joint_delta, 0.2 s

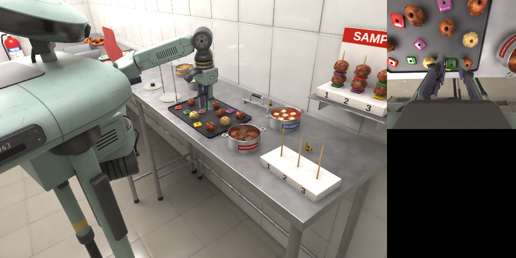R joints -59 108 68 107 66 105 143, 654 9 90, 0 0 -100, -31 -95 0, 27. Torso joints 589. Base. Camera -48 -569 536, 62 59 -52, 64 -76 -10

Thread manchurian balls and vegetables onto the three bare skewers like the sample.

R531560465441445536492497 T499 B500500500
